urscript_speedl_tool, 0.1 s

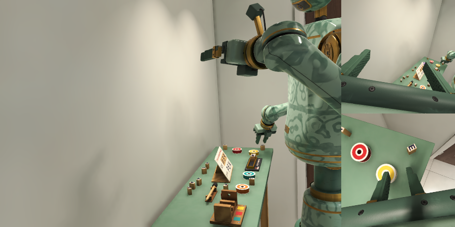R 468 475 1595, -10 85 52, 98 1 19, 34. L 139 4 738, -33 7 94, 93 20 31, 110. Base. Camera 553, -1 17 99, 100 9 0

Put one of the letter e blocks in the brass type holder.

speedl(in_tool([0.081, 0.131, 0.070, 0.37, 0.00, -0.54]), a=5) # right
rq_move(177) # right
speedl(in_tool([0.000, 0.000, 0.000, 0.00, 0.00, 0.00]), a=5) # left
rq_move(0) # left
set_base([0.000, 0.000, 0.00])
